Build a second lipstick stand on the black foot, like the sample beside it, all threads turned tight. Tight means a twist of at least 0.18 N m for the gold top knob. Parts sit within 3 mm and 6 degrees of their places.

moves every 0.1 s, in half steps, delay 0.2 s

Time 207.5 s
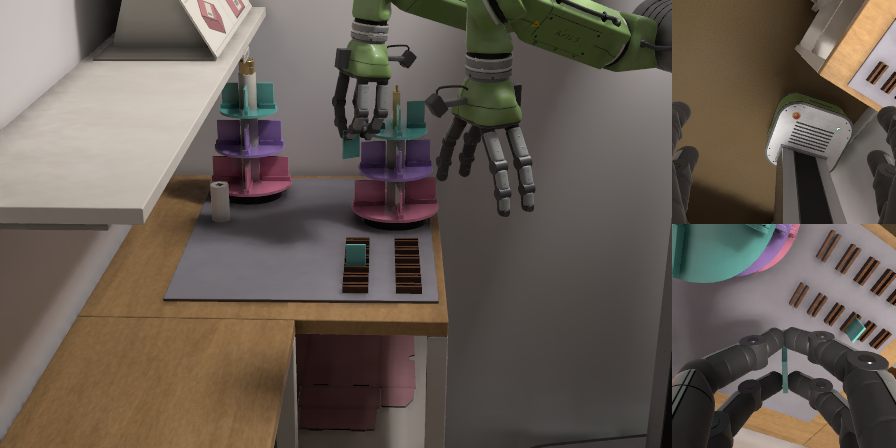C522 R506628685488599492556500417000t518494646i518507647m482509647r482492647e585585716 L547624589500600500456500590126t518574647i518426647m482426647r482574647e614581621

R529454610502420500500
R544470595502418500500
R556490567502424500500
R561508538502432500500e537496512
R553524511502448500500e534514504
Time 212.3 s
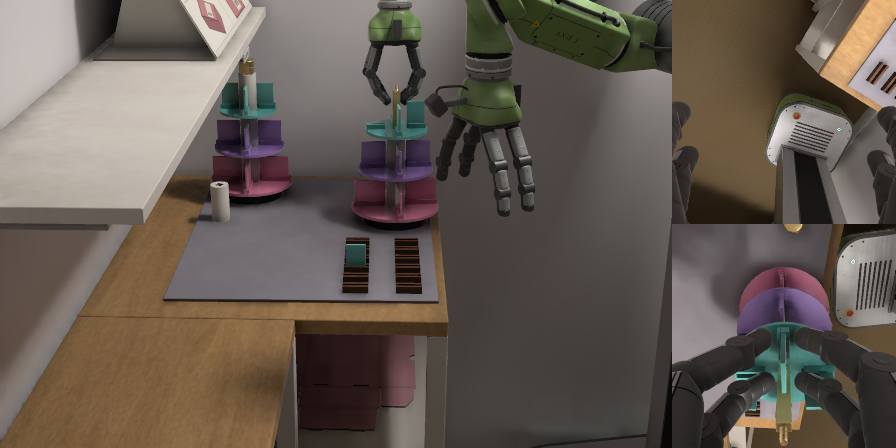C522 R524625714500599486600501505014t518485647i518515647m482515647r482485647e599580725 L547624589500600500456500590126t518574647i518426647m482426647r482574647e614581621

R503438484500526500500e492482497
R500442464500542500500e489492491
R492464436500558498500
R487490415500568498500
R482516399500574500500e480520471
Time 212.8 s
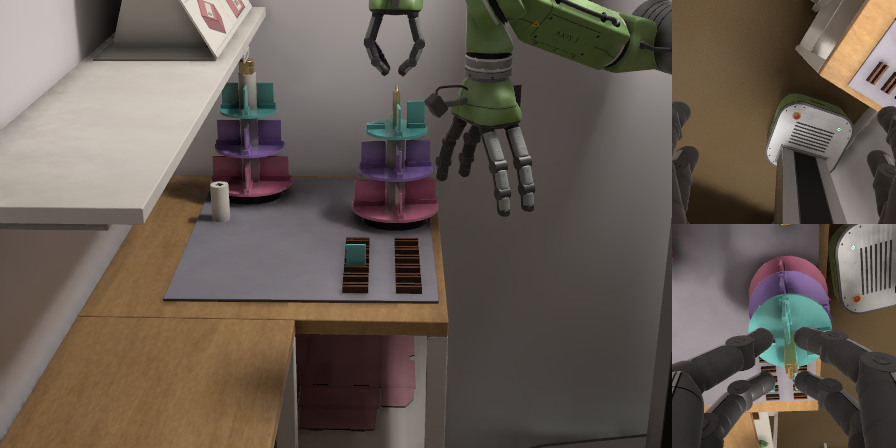C522 R523610709496599487598502481014t518485647i518515647m482515647r482485647e596577724 L547624590500600500456500590126t518574647i518426647m482426647r482574647e614581621

R477536389500574500500
R477552387498570500500
R477560391498564500500e467538456 Le500498500
R478568397498560502500
R478576401498558502500
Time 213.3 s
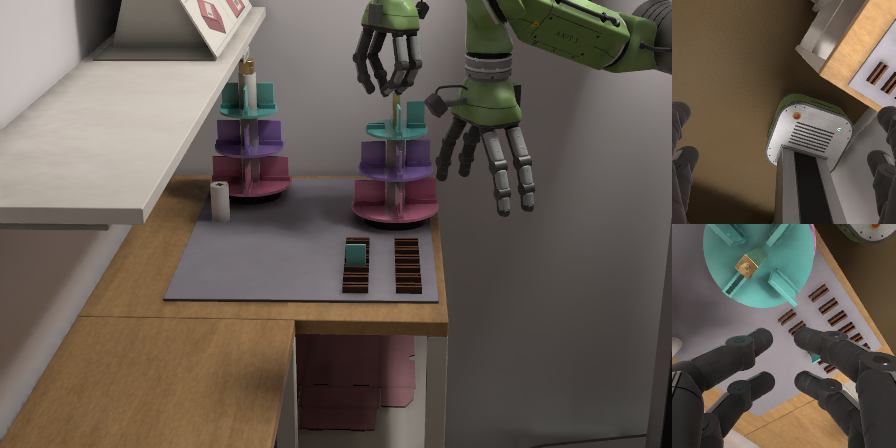C522 R518617685491599491572501430014t518485647i518515647m482515647r482485647e590584716 L547624589500600500456500590126t518574647i518426647m482426647r482574647e614581621

R478582407498556502500
R478586411498554502500
R479594419496550502500
R480598429496546502500
R485598447496538502500
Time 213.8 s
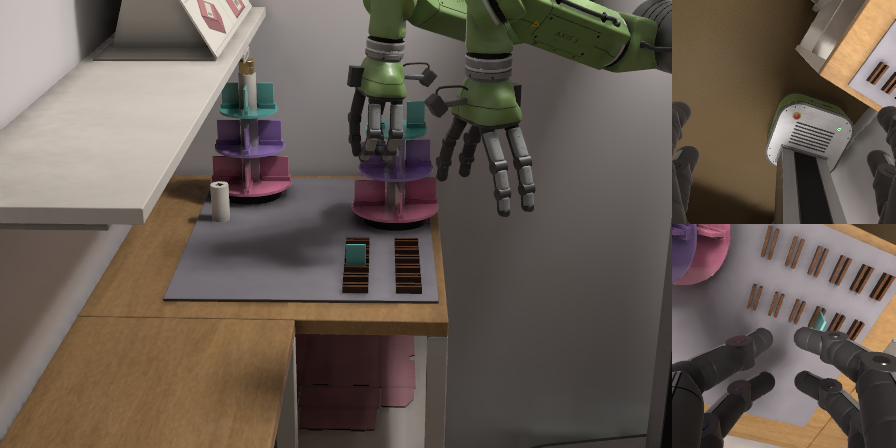C522 R511639657487599499523502403014t518485647i518515647m482515647r482485647e580591701 L547624589500600500456500590126t518574647i518426647m482426647r482574647e614581621

R492590462498528502500
R497572480498518502500
R499550492
R500526502
R500508504
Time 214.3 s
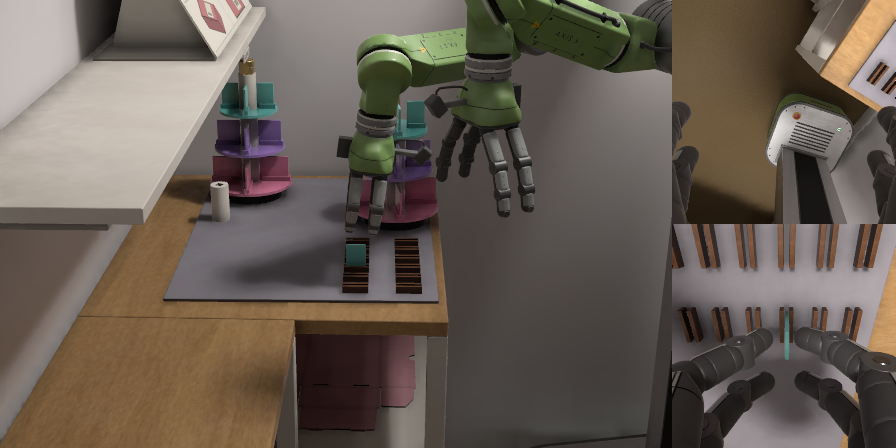C522 R508661645487599502496501400014t518485647i518515647m482515647r482485647e575591693 L547624589500600500456500590126t518574647i518426647m482426647r482574647e614581621

R500500504498500500500
R502500504
R502502502
R504508502
R504514504
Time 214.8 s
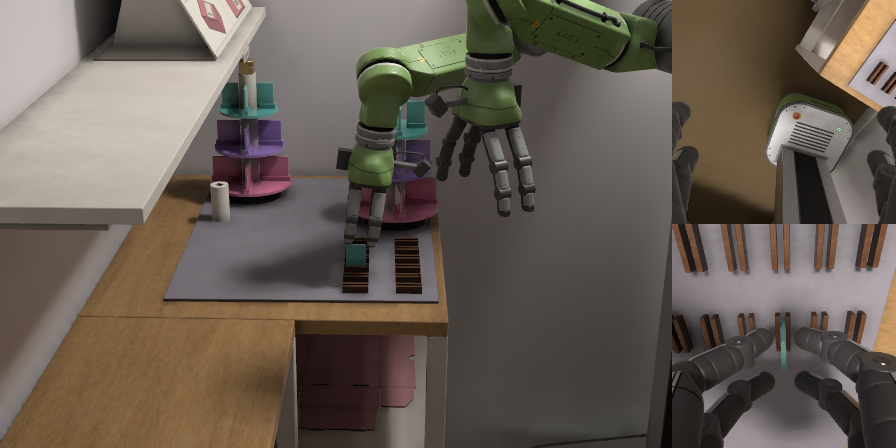C522 R507664645486599501496500400014t518485647i518515647m482515647r482485647e575591693 L547624589500600500456500590126t518574647i518426647m482426647r482574647e614581621

R504516504498500500500
R502516502
R502514502
R502512502
hold
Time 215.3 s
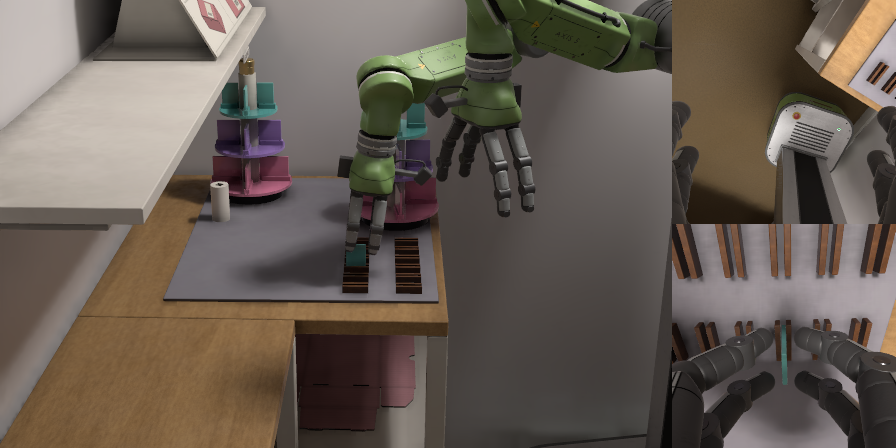C522 R508668645486599500496500400014t518485647i518515647m482515647r482485647e575591693 L547624589500600500456500590126t518574647i518426647m482426647r482574647e614581621

hold
hold
Rt500505500i500495500m500495500r500506500
hold
Rt500505500i500494500m500495500r500506500
Rt500505500i500494500m500494500r500506500
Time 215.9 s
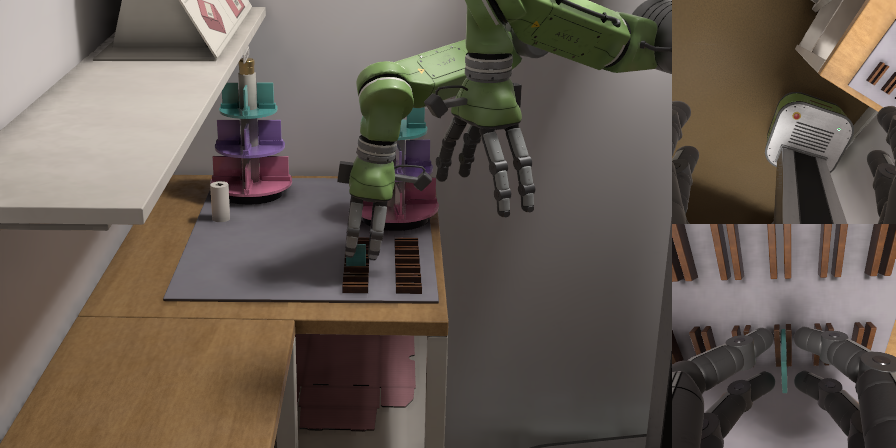C522 R508669645486599500496499400010t518487647i518513647m482514647r482487647e575592693 L547624589500600500456500590126t518574647i518426647m482426647r482574647e614581621

Rt500505500i500494500m500494500r500506500
Rt500505500i500495500m500494500
Rt500502499i500496498m500495498r500505497
Rt500506496i500490494m500489494r500511493
Rt500502498i500495497m500495496r500506496
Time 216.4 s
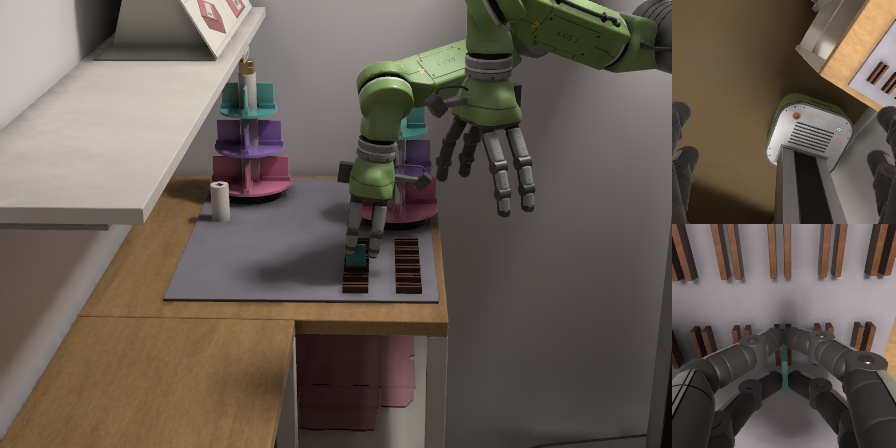C522 R508669645486599500496499400000t518493647i518507648m482509648r482492648e575592693 L547624589500600500456500590126t518574647i518426647m482426647r482574647e614581621

Rm500495497
Rr500506498
hold
hold
R502498504
hold
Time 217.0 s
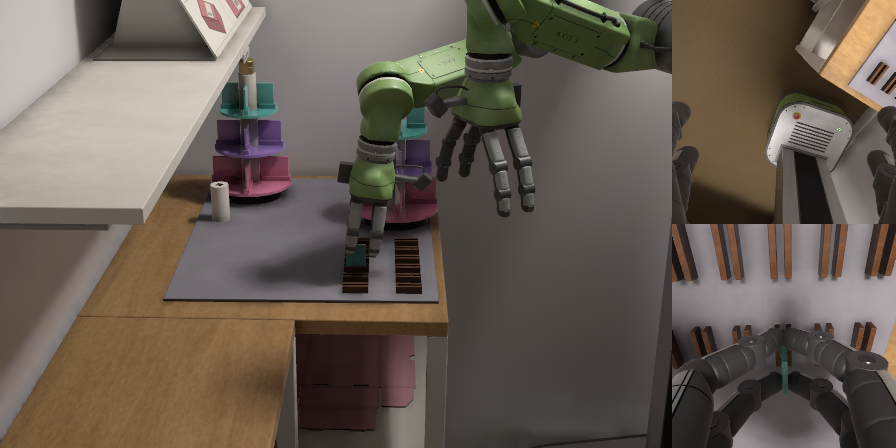C522 R508669645486599500496500400000t518493646i518506646m482509646r482492647e575592693 L547624589500600500456500590126t518574647i518426647m482426647r482574647e614581621

hold
hold
R500486502
R502474502t500502499i500497498
R502462504500496502500
R503456510500486500500
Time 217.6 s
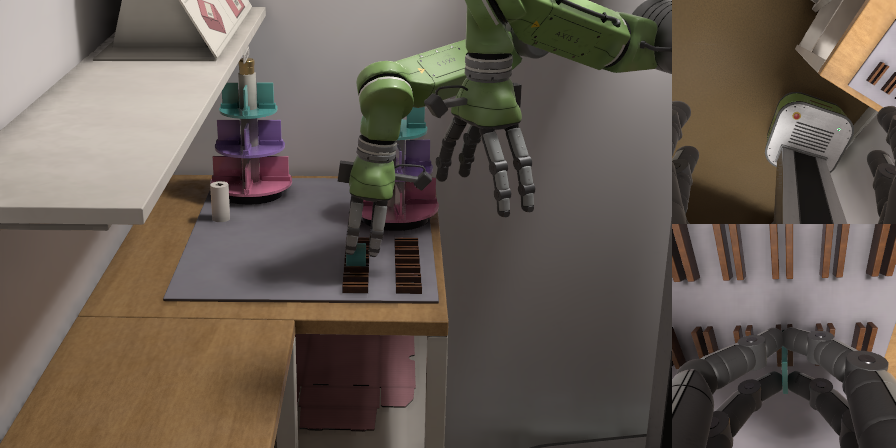C522 R508668646486599500496500400000t518493646i518506646m482509646r482492647e575592694 L547624589500600500456500590126t518574647i518426647m482426647r482574647e614581621

R502444524500466500500
R502436538500444500500
R503436550502426500500
R500438556502416500500
R498444558502412498500
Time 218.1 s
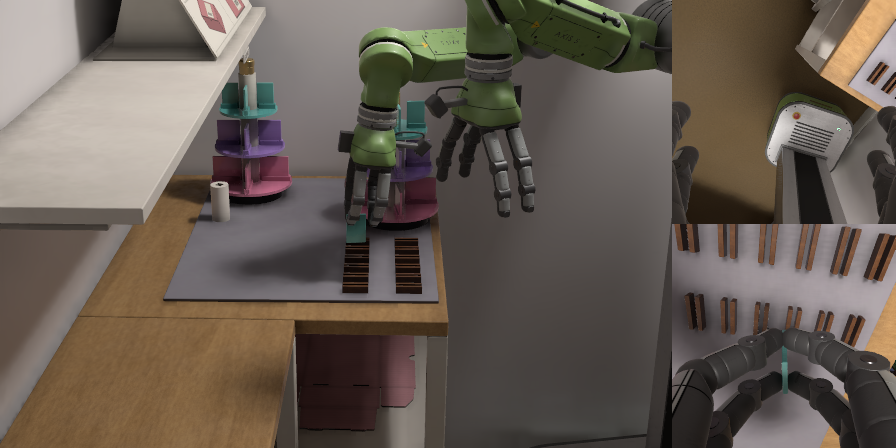C522 R508656650486599497519499402000t518493646i518506646m482509646r482492647e579593698 L547624589500600500456500590126t518574647i518426647m482426647r482574647e614581621

R496448558502412498500
R494452557502412500500
R494456559502412500500
R496458558502412500500
R496458556500412500500i500496499
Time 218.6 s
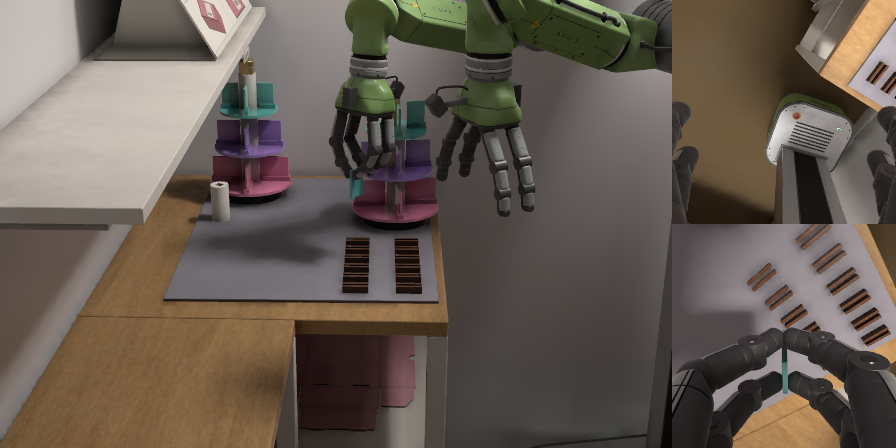C522 R507640665493599488586500450000t518493646i518506646m482509646r482492647e579590708 L547624589500600500456500590126t518574647i518426647m482426647r482574647e614581621

R497462554502412500500
R500462556502412500500
R501464554502412500500
R503466554502412500500
R505468554502410500500
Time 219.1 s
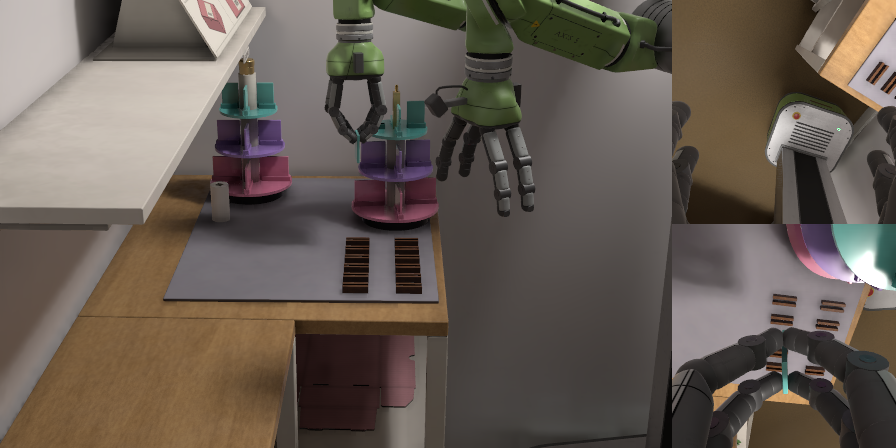C522 R506630680503599487597500526000t518493646i518506646m482509646r482492647e576582713 L547624589500600500456500590126t518574647i518426647m482426647r482574647e614581621

R509470554502410500500
R513472553500412500500
R519474551500412500500
R523480549502416500500
R525488543502422500500
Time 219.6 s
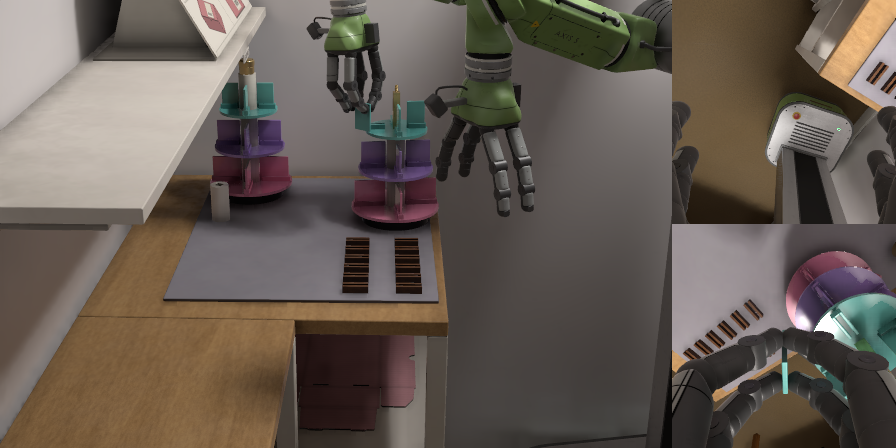C522 R508623692510599493556500583000t518493646i518506646m482509646r482492647e576573716 L547624589500600500456500590126t518574647i518426647m482426647r482574647e614581621

R522500533500438500500
R519508523500458500500
R513508513500478500500
hold
hold
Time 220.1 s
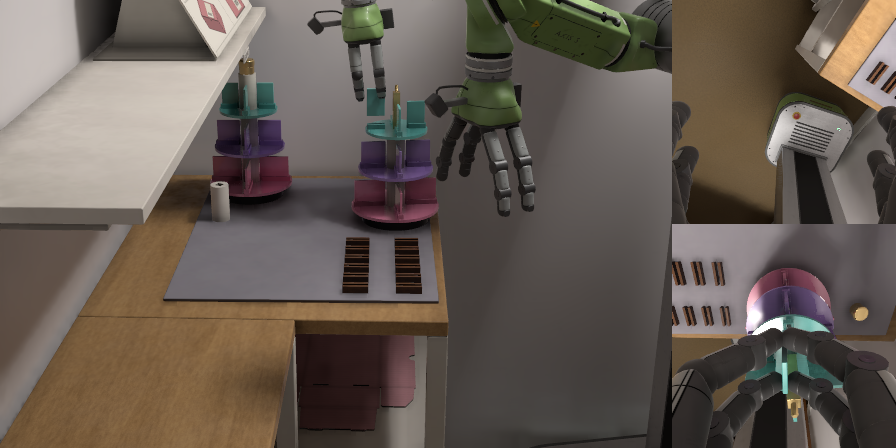C522 R513621702512599500498500600000t518493646i518506646m482509646r482492647e581568718 L547624589500600500456500590126t518574647i518426647m482426647r482574647e614581621

hold
hold
R502498500
R502498498
hold
R502500500
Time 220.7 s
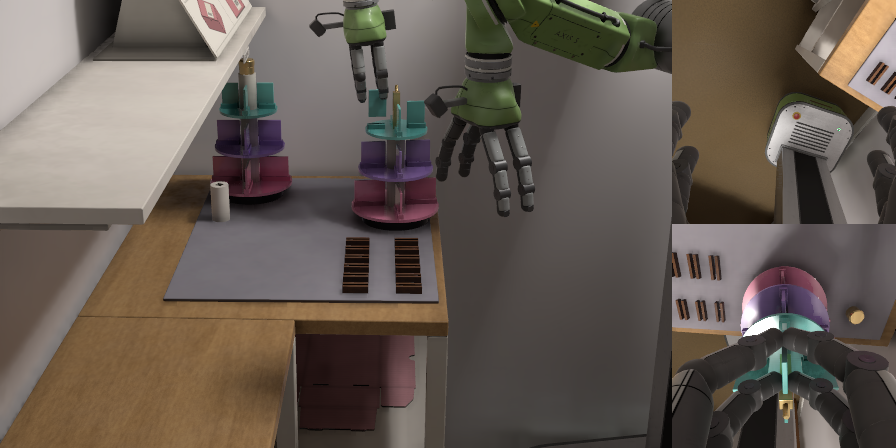C522 R513622703512599501495500600000t518493646i518506646m482509646r482492647e581568718 L547624589500600500456500590126t518574647i518426647m482426647r482574647e614581621

hold
hold
R502506504
R504512504500500498500
R504516504
R502514502
